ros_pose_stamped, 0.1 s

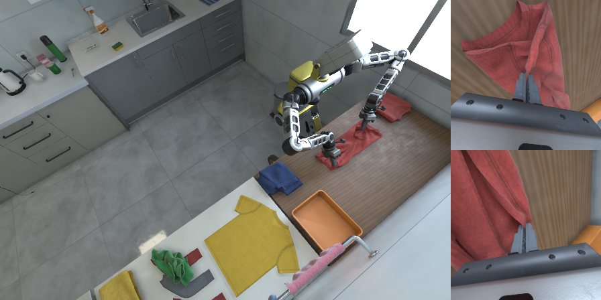R 421 -157 34, 57 0 -82, 81 -11 57, 3. L 351 173 56, 26 -23 -94, 70 -62 35, 4. Base. Camera 651 -923 1345, -49 18 -86, 55 82 -14
right_pose: {position: {x: 0.4214, y: -0.1566, z: 0.0344}, orientation: {x: 0.712, y: 0.635, z: 0.225, w: 0.199}}
right_gripper: {position: 0.0029}
left_pose: {position: {x: 0.3505, y: 0.1734, z: 0.0558}, orientation: {x: 0.897, y: 0.406, z: 0.073, w: 0.161}}
left_gripper: {position: 0.0036}
base: {forward: 0.0000, left: 0.0000, turn_left: 0.000}

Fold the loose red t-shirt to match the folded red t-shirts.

right_pose: {position: {x: 0.4222, y: -0.1565, z: 0.0310}, orientation: {x: 0.715, y: 0.630, z: 0.227, w: 0.199}}
right_gripper: {position: 0.0000}
left_pose: {position: {x: 0.3475, y: 0.1731, z: 0.0499}, orientation: {x: 0.919, y: 0.352, z: 0.064, w: 0.165}}
left_gripper: {position: 0.0058}
base: {forward: -0.0001, left: 0.0000, turn_left: 0.000}
